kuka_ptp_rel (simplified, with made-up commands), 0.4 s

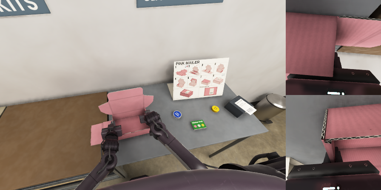R joints 0 9 -27 88 14 -53 14, 526 -122 34, 55 0 -84, -4 100 -2, 9. L joints -4 17 -46 87 37 -23 21, 511 104 53, 86 0 -51, -1 100 -1, 2. Torso joints 915. Base. Head -12 50. Camera 126 -17 771, 62 -13 -77, -20 -98 0

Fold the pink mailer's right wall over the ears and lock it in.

R: PTP_REL {A1 2.15, A2 0.35, A3 -3.99, A4 -5.31, A5 4.16, A6 2.75, A7 -0.69}
R: GRIP(8.9)
L: PTP_REL {A1 0.15, A2 -0.41, A3 -0.15, A4 -0.60, A5 0.45, A6 0.56, A7 -0.04}
L: GRIP(42.3)
